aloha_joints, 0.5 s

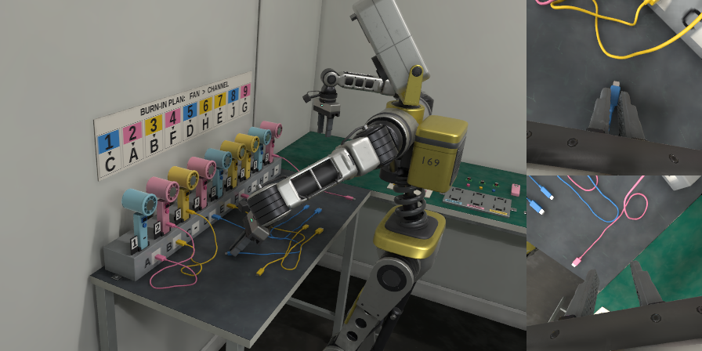R joints 88 73 -83 106 92 -95 -23, 405 -359 233, -1 1 -100, 83 -55 -1, 42. L joints 55 49 -98 115 18 -87 120, 410 264 20, 48 39 -79, 62 -78 0, 11. Torso joints 461. Base. Camera -254 1376 808, 43 -82 -39, -87 -49 6
[0.967, 0.863, -1.717, 2.003, 0.319, -1.523, 2.086, 0.10, 1.543, 1.275, -1.449, 1.855, 1.598, -1.667, -0.405, 0.39, 0.461, 0.000, 0.000, 0.000]

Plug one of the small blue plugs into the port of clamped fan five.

[1.104, 0.803, -1.686, 2.092, 0.427, -1.592, 1.939, 0.00, 1.544, 1.275, -1.448, 1.854, 1.599, -1.669, -0.405, 0.39, 0.460, 0.000, 0.000, 0.000]
